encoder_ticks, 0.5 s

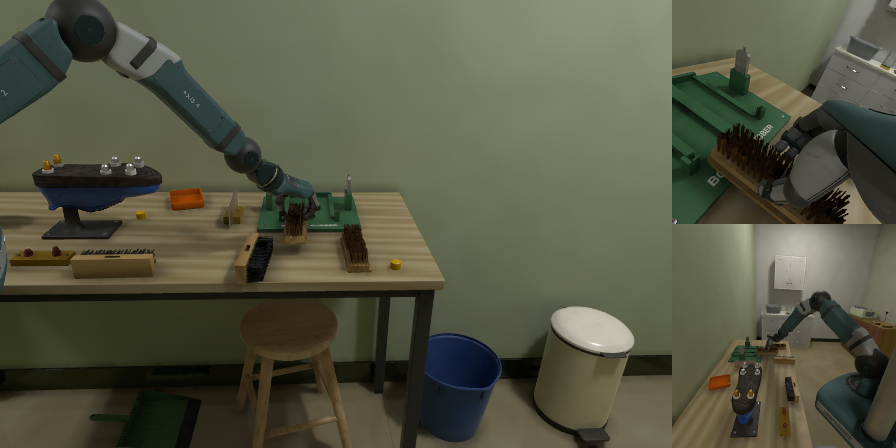R joints -8 48 91 -4 33, 740 125 70, 16 35 -92, 95 -30 5, 36, tips 16 19 125, 21 71 125, 4 69 125. Torso joints 588. Base. Camera 265 -849 522, 47 78 -40, 86 -51 2
1958,2592,3082,2004,2419,36,16,19,125,21,71,125,4,69,125,588,0,0,2048

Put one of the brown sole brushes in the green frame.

1950,2621,3050,2011,2410,21,16,31,123,21,63,124,4,66,124,588,0,0,2048
